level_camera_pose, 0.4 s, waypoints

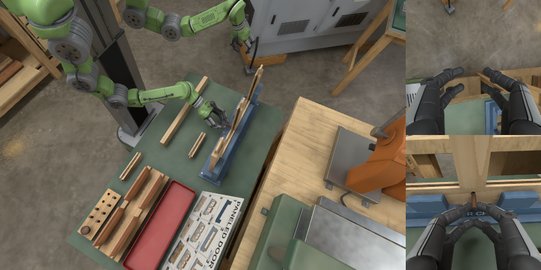R 112 909 487, 76 50 -43, -49 0 -87, 4, tips 18 -8 147, 18 12 147, -18 6 146, -18 -5 146. L 224 802 886, 34 94 10, 82 -25 -51, 34, tips 19 25 146, 18 -25 146, -18 -26 147, -18 25 147. Base. Camera 972, 1 91 42, 100 -1 0
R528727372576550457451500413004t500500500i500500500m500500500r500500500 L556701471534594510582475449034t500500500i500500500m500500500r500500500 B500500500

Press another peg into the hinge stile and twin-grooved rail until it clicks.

R530727370576550457451500413000t500512495i500482492m500487494r500514493
